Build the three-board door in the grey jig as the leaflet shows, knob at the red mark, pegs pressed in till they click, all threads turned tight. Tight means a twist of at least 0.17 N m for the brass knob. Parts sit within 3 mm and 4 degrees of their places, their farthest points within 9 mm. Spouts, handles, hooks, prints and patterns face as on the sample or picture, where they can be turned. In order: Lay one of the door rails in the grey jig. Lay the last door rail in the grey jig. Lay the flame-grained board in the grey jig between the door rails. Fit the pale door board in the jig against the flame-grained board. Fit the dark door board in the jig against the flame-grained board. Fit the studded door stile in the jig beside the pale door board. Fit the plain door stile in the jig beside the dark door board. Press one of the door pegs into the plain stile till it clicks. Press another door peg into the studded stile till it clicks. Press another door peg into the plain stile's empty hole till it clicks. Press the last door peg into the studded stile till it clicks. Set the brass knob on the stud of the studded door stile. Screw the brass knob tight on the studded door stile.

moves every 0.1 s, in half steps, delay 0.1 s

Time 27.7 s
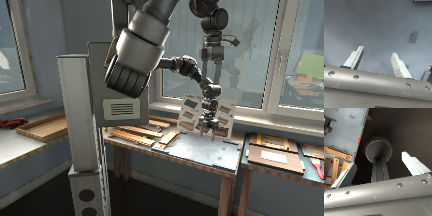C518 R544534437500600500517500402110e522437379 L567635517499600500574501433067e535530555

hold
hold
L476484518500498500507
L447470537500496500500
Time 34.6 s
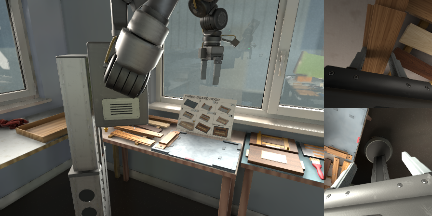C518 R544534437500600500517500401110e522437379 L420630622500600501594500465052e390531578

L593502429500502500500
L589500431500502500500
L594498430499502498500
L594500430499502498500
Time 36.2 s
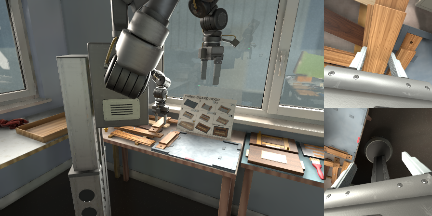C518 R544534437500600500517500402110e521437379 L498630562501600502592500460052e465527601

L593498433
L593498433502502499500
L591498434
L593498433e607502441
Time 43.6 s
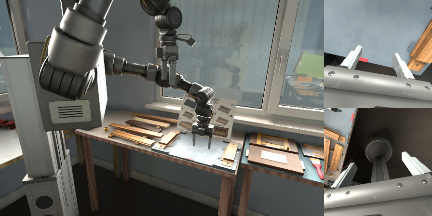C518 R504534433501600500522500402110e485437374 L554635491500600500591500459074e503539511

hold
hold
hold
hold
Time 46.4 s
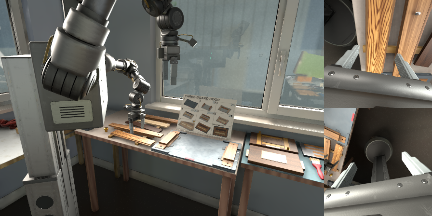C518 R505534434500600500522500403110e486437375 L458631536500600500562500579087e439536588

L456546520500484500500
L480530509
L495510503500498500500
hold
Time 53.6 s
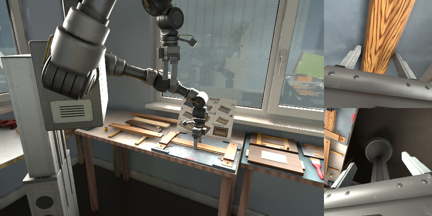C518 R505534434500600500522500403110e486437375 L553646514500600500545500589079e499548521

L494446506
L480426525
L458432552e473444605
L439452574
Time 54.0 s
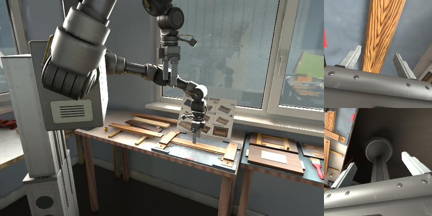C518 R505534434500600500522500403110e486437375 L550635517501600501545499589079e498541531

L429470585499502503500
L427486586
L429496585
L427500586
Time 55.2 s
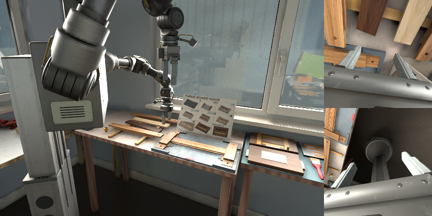C518 R505534434500600500522500403110e486437375 L504630573501600500547499588079e454530583

L427500586
L427502586501502502500e432488523
L429504585e441486518
L431508581500502500500e442498515
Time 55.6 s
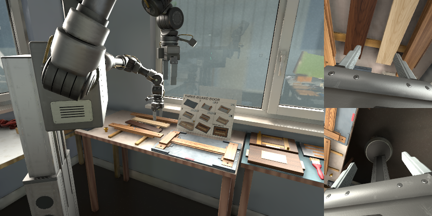C518 R505534434500600500522500403110e486437375 L488630592500600500548500588079e438529590

L434520577e450504510
L445532566
L461544548
L478538526
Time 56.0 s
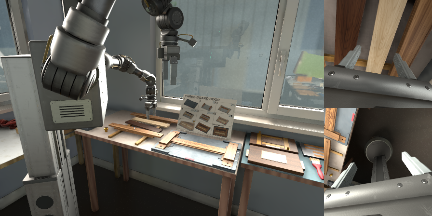C518 R505534434500600500522500403110e486437375 L475635607500600500549500587079e428529592

L492518509
hold
hold
hold
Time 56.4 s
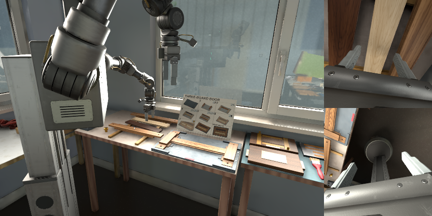C518 R505534434500600500522500403110e486437375 L474639609500600500549500587079e428531592

L500500500
L500504500
L502514499
L502524499
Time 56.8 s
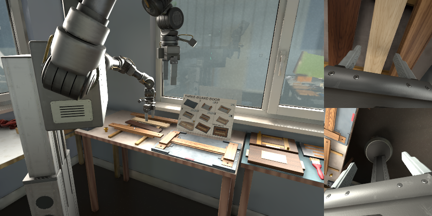C518 R505534434500600500522500403110e486437375 L474640609500600500549500587079e428531592

L502526499
L500524500
hold
hold
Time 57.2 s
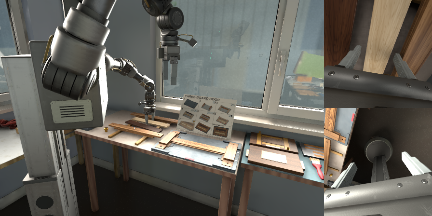C518 R505534434500600500522500403110e486437375 L474645609500600500549500587079e431534591

hold
L500500500
hold
L500500500498500501460
L500500500498500501460
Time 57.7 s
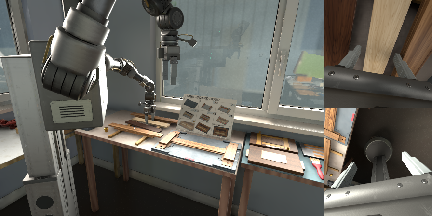C518 R505534434500600500522500403110e486437375 L474645609500600500549500587079e431535591

L500500500500502500460
L499498498500502500460
L499498498500500500460
L500500500500500500490
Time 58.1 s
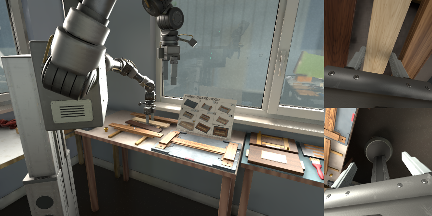C518 R505534434500600500522500403110e486437375 L474645609500600500549501587057e431535591

L502482499500500500490
L505452493500500500490
L516434475
L534436446
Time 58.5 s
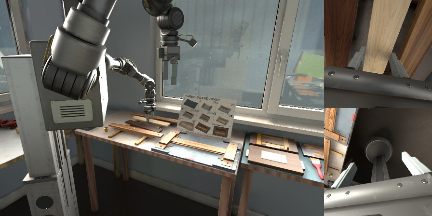C518 R505534434500600500522500403110e486437375 L474641609500600500549500587057e429532592

L549452421500498500500
L559472409e535488494
L563486404e553496488
L563494404e562502483
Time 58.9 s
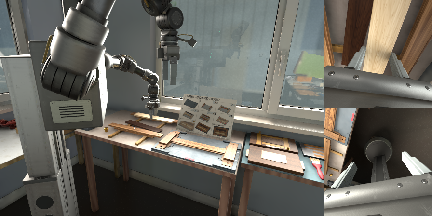C518 R505534434500600500522500403110e486437375 L482631596500600500548500587057e432528592

L562500402499498498500e569506479
L562502402
L562500402
L560498403
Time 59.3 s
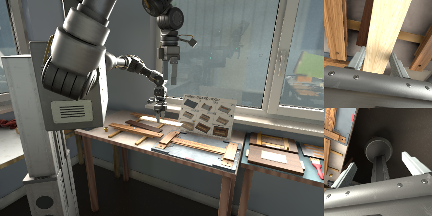C518 R505534434500600500522500403110e486437375 L495630575501600500548500588057e446529587

L562498402
L562500402499498498500
L562500402e579506448
L560498403
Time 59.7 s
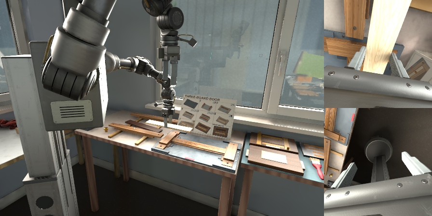C518 R505534434500600500522500403110e486437375 L510630552501600500547500588057e462532578

L563498404
L562500402
L562498402499498498500
L562498402
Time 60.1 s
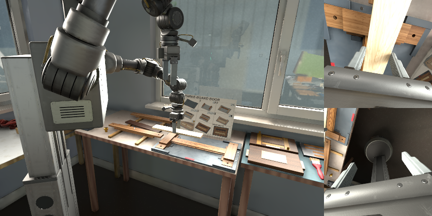C518 R505534434500600500522500403110e486437375 L523630531501600499547500588057e479534564

L560502403e565504412
L561506405
L557512410
L549522421500498500500
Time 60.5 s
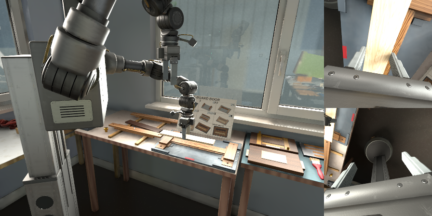C518 R505534434500600500522500403110e486437375 L536630510502600499546500589057e492536545

L538532441
L522540467
L508534486
hold
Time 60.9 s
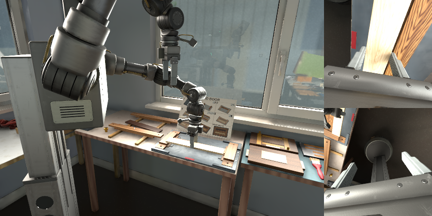C518 R505534434500600500522500403110e486437375 L544637497501600499545500589057e498541529

L498502501499500498500
hold
hold
L500508500
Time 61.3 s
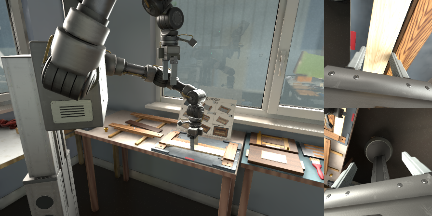C518 R505534434500600500522500403110e486437375 L544639496502600499545500589057e498543528

L498518501
L497514502
L495506503
L495510503501500502500
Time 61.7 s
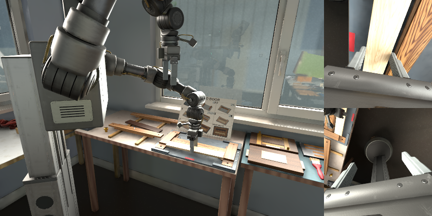C518 R505534434500600500522500403110e486437375 L544642496502600499545500589057e498544528

L497516499502500503500
L501516497
L502512499501500502500
hold
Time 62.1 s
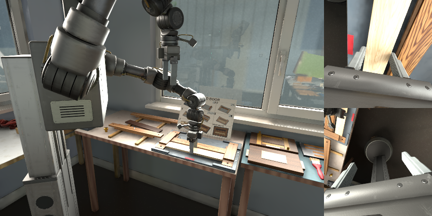C518 R505534434500600500522500403110e486437375 L543644496501600499545500589057e498546526

hold
hold
L500502500500500500510
L502502499500500500505
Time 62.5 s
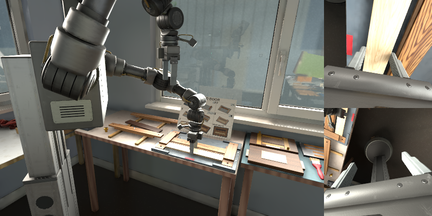C518 R505534434500600500522500403110e486437375 L544645497500600500545500589057e498547525

hold
L499500498
L499496498507500496500
L500492500520500491500
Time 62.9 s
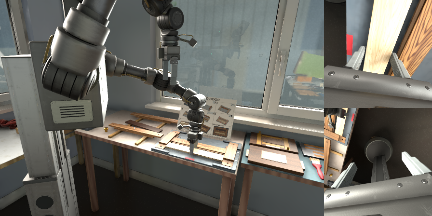C518 R505534434500600500522500403110e486437375 L544645497500600500545500589062e498547524

L504490507524500489500
L510494517
L511498524503500498500
L509502520
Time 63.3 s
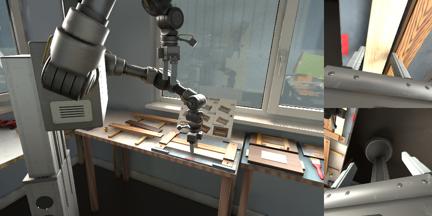C518 R505534433500600500522500403110e486437375 L545644499506599512545487588062e499546523

L505498513
L501490506498500501500
L499476498491500505500
L496462493480500509500e500472528
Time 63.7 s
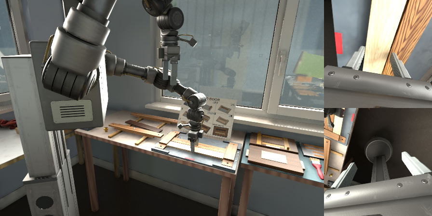C518 R505534434500600500522500403110e486437375 L546642501505599511545488589062e499545524

L496464493480500509500
L498480497490500506500
hold
hold
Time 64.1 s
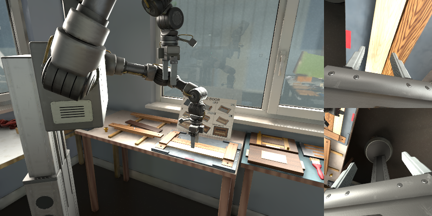C518 R505534434500600500522500403110e486437375 L545637500500600500545500589062e499540528

hold
hold
L491494484
L483488470
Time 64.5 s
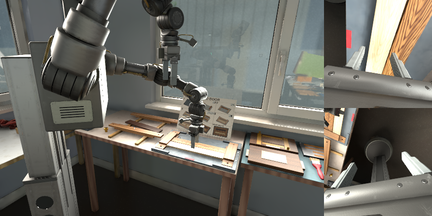C518 R505534434500600500522500403110e486437375 L545637500500600500545500589062e499540528

L488490475
hold
hold
hold
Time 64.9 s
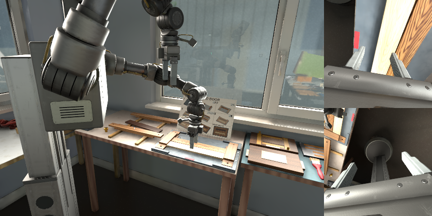C518 R505534434500600500522500403110e486437375 L543635495500600500545500589062e499540528

hold
hold
B503500499
B512500497
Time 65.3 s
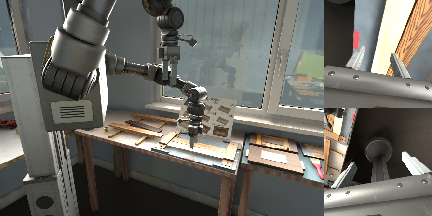C518 R505534434500600500522500403110e486437375 L543635496500600500545500589062e499540528

B525500494
B538500490
L508506502498500501500 B548499487
B556499485
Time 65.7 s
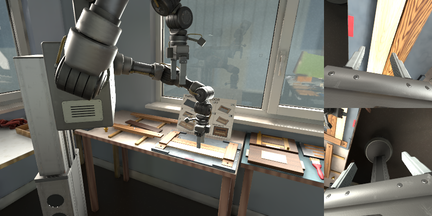C518 R516534434501600500520500402110e495437376 L556635495500600500547500588062e510540528

B561499485
B562499486
B560499485
B556499486
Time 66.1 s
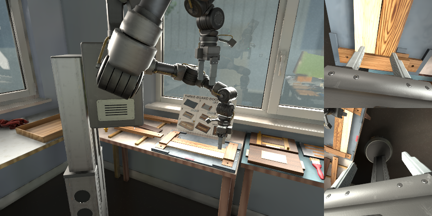C518 R543534435500600500516500401110e517437377 L585635493500600500551500586062e540540529

B548499488
B538500491
B527500494
B514500496
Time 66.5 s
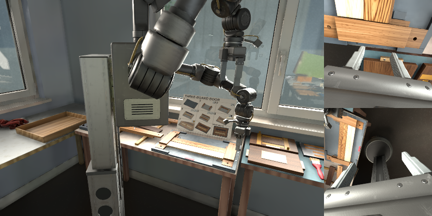C518 R562535434500600500513500401110e536437377 L606636492500600500554501584062e564540529

B505500504
B504500520
B509500539
L503502505 B514501553
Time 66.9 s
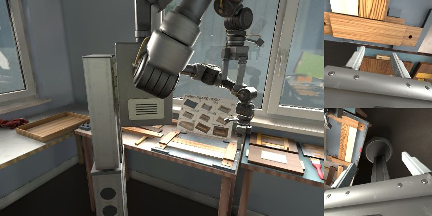C518 R565534437501600500516500401110e542437379 L607634496500600500551500586062e567540531

R510504510 B516501560
L504504507 B516501559
B513501550
B509500536
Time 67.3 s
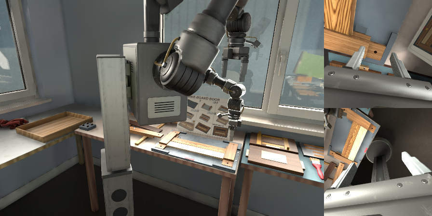C518 R573535457500600500533500406110e558437394 L604636523500600499535501594062e557540548

L496496493 B504500517
R498498492
L501500495
R502500496
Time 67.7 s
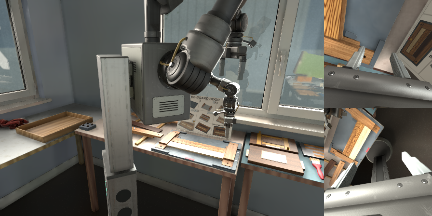C518 R573534462500600500537500407110e563437401 L601635528500600499531500595062e552540554

hold
hold
hold
hold
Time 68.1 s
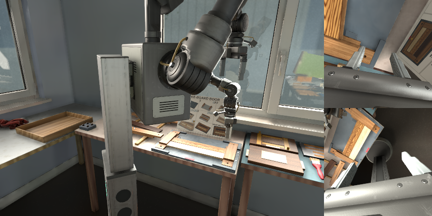C518 R573534461500600500537500407110e563437400 L601635528500600500531500595062e552540554

hold
L472484511500502500514
L440470525500504500500
L418472538500506500500
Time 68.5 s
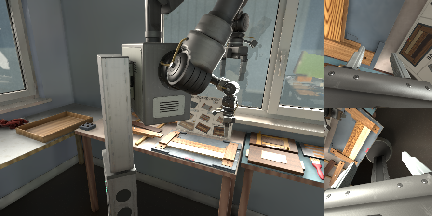C518 R573534461500600500537500407110e563437400 L597633530500600500532500595062e551539557

L404484541500506500500
L399492541500506500500
L399496541498506501500
L399500541498506501500e429492568
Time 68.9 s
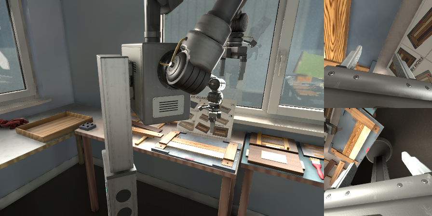C518 R573534461500600500537500407110e563437400 L577630539501600500536500593076e538537575

L399502541501506502500
L398500542501508502500
L400498543498508501500
L399500544498506501500
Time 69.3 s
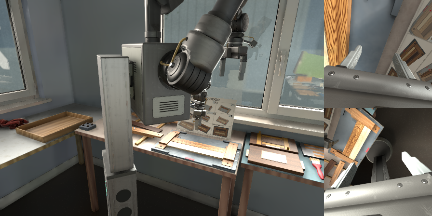C518 R573534461500600500537500407110e563437400 L555630548501600500541500591076e522536589

L398500542501506502500
L398500542501506502500
L399500541500506500500
L399500541500508500500
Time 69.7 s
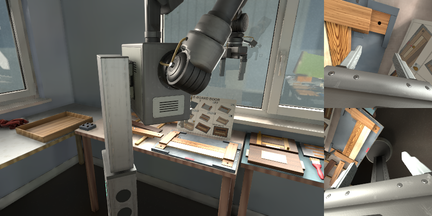C518 R573534461500600500537500407110e563437400 L533629558500600500545500589076e502535600

L398500542500508500500
L399500544501506502500
L399500541501506502500
L399500541500506500500
